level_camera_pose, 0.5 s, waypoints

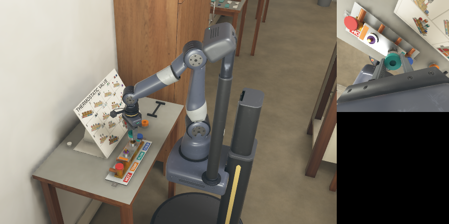R -145 1081 1286, 0 100 0, -55 0 84, 40. Base. Camera 1218, 2 59 81, 100 -3 0
R464770572500600500445500584040 B500500500

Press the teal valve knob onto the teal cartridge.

R464772572500600500445500584032
